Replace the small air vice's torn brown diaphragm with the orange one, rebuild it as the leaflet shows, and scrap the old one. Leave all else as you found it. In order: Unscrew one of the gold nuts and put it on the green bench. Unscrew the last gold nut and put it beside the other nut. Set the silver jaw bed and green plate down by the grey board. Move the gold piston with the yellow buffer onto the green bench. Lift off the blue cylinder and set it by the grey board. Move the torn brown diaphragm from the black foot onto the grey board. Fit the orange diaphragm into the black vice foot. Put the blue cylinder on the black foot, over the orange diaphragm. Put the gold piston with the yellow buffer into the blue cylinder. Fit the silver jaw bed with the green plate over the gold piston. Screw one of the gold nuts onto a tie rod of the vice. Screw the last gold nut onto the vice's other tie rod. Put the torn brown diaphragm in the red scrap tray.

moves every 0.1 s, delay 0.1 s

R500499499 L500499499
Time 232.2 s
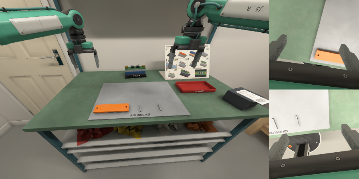C535 R558540353500600500599500511110e624501289 L432549374500600500599500511110e389508292 E494535

R500497499 L500497499
R500491499e498493502 L500492499e501494502
R499484498e499484502 L500484498e501485502
R499477498e499479502 L499477498e501480502
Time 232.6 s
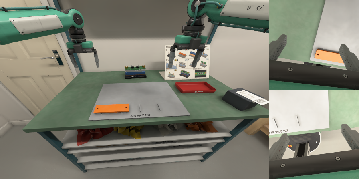C535 R558540353500600500599500511110e623501289 L432548374500600500599500511110e389508292 E494535

R500473498e498478502 L499473498e503479502
R500474499e497478502 L500474499e503479502
R500477499e498479502 L500477499e503480502
R500479499e498480502 L500479499e502481502
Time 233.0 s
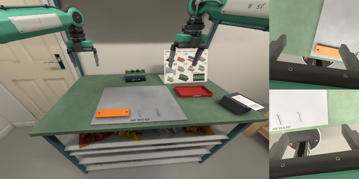C535 R558538353500600500599500511110e623501289 L432547374500600500599500511110e390507292 E494535

R499480499e499481502 L500480499e501482502
R499480499e499480502 L500480499e501482503
R500479499e499480502 L499479499e501481502
R500478498e498479502 L499478498e502480502
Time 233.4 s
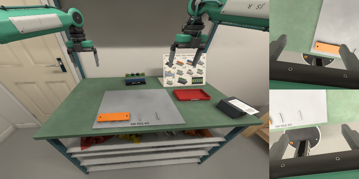C535 R558538353500600500599500511110e623501289 L432547374500600500599500511110e390508292 E494535

R500481498e499480502 L500480498e501481502
R500487499e500483503 L500487498e500485503
R500494499
hold
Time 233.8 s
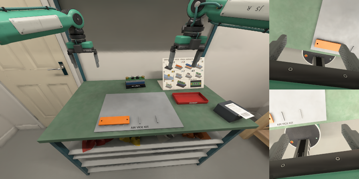C535 R558540353500600500599500511110e624502289 L432549374500600500599500511110e389508292 E494535

hold
R499498499
hold
R502499499500503500496
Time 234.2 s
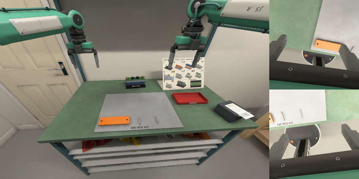C535 R558540353500600500599500511110e624501289 L432549374500600500599500511110e389508292 E494535

R512500503500514500500
R523502507500526500492
R529503508500534500500e507501493
R532504509500537499496e508503494
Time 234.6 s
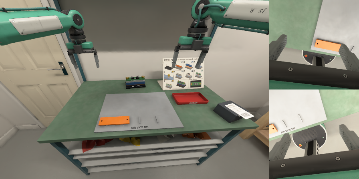C535 R566541356500600500597500477102e626502286 L432549374500600500599500511110e389508292 E494535

R532503509501538499500e509507497
R532504510501538500496e511514501 L499499499
R532503510500538500500e510513500
R532504510500538500495e506507499
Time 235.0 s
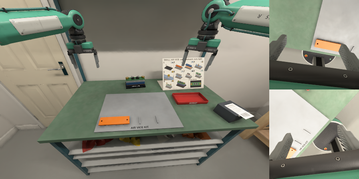C535 R581543361500600500569500427094e631507285 L432549374500600500599500511110e389508292 E494535

R532504509500538499500e507510501
R531503509500538499496e508512502
R532504510501538500500e505507500
R532504510501538500496e504507500
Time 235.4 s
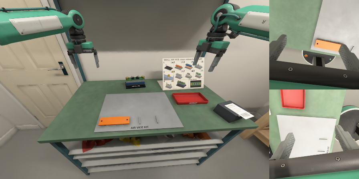C535 R593545365500600500524500403085e634511284 L432549374500600500599500511110e389508292 E494535

R531503509500538499500
R531503509500538499495
R531503509501538499500
R531503509501538500496e503509506
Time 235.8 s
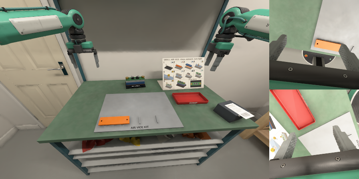C535 R609547371500600500460500408076e637513283 L432548374500600500599500511110e389508292 E494535

R531503510500538500500
R532504510500538499496
R531504509500538499500
R531504509501538499495e499508510
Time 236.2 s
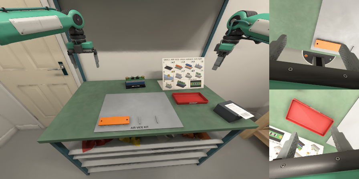C535 R622549375500600500420500440068e637516285 L432549374500600500599500511110e389508292 E494535

R531503509501538499500e498509511
R531503509500537500497e495505512
R528502509500534500500e495508513
R522502507501527499500
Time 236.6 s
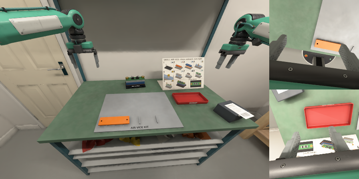C535 R637551380499600500400499499060e637520289 L432549374500600500599500511110e389508292 E494535

R512501502501515499500
R503498499500505499500
R499498498
hold
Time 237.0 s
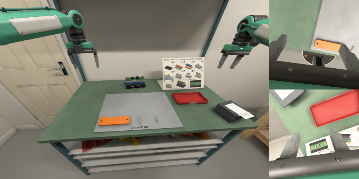C535 R640552381500600500401500513060e636520290 L431549374500600500599500511110e389508292 E494535

hold
hold
R498498498
R498497497
hold
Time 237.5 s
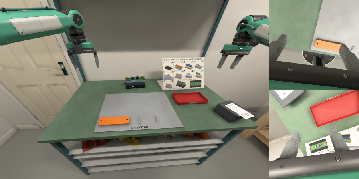C535 R640552381500600500401500512060e636520290 L432549374500600500599500511110e389508292 E494535

hold
hold
B500499503
B501498511
B501497522
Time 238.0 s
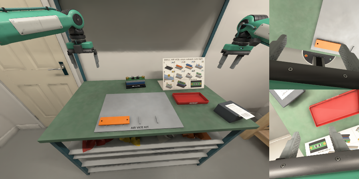C535 R640552381500600500401500512060e636520290 L432549374500600500599500511110e388508292 E494535

B502495532
B503493543
B503491552
B503490560
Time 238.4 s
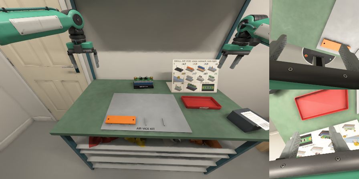C535 R640552381500600500401500512060e636520290 L431549374500600500599500511110e389508292 E494535

B504489567
R498498498 B505488572
B505487576
B505487579
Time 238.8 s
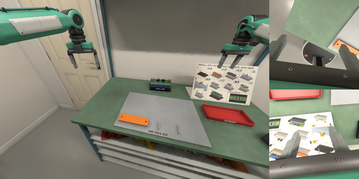C535 R640552381500600500401500512060e636520290 L431549374500600500599500511110e389508292 E494535

B505487579
B505487578
B505487575
B505488570
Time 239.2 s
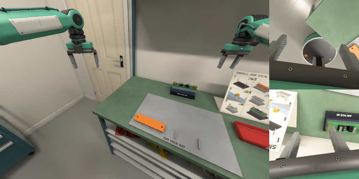C535 R640552381500600500401500512060e638520286 L431549374500600500599500511110e390508295 E494535

B504489565
B503491559
B503492549
B503493540
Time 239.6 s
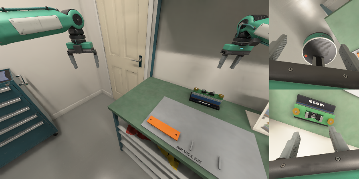C535 R640552381500600500401500512060e637520287 L431549374500600500599500511110e390508294 E494535

B502495530
B501497519
B500499509
hold
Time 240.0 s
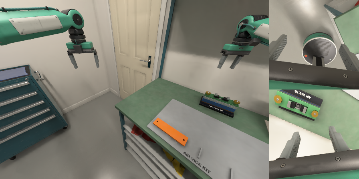C535 R640552381500600500401500512060e636520290 L432549374500600500599500511110e389508292 E494535

hold
hold
hold
hold
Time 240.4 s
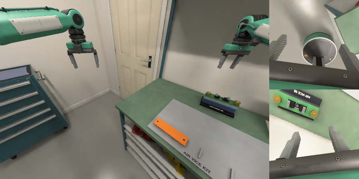C535 R640552381500600500401500512060e636520290 L432549374500600500599500511110e389508292 E494535

hold
hold
R499508498
R498519499
R498531500
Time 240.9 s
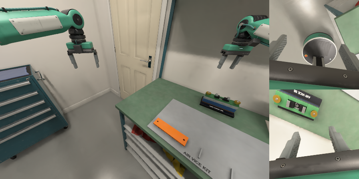C535 R640555381500600500401500512060e638522290 L432549374500600500599500511110e389508292 E494535

R498537500
R498541499e510523501
R498542499
R498542499
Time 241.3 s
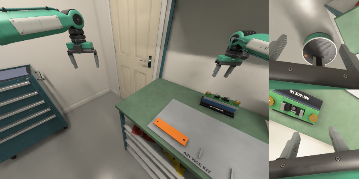C535 R639571381500600500401500512060e642531288 L432549374500600500599500511110e389508292 E494535

R498539499
R498531499e504518504
R498521499
R499510499
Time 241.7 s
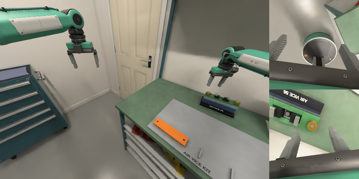C535 R639587382500600500401500512060e645538288 L431549374500600500599500511110e389508292 E494535

R499502499
hold
hold
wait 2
E492500
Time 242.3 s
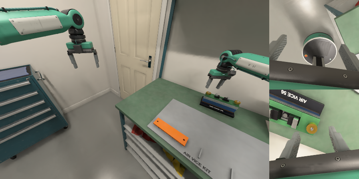C535 R639589382500600500401500512060e645538288 L431549374500600500599500511110e389508292 E494535

E470501
E437501
E404502
E379502
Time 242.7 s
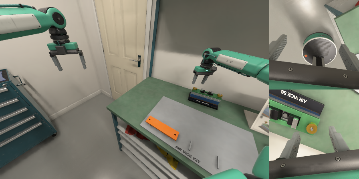C535 R602589408500600500400500491060e628538318 L401548355500600500594500533110e377508266 E481535

E368502
E373502
E393502
E426501
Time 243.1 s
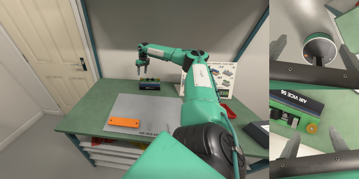C536 R493589434500600500420500440060e562538371 L349548285500600500564500577110e375508196 E450536

hold
hold
hold
hold
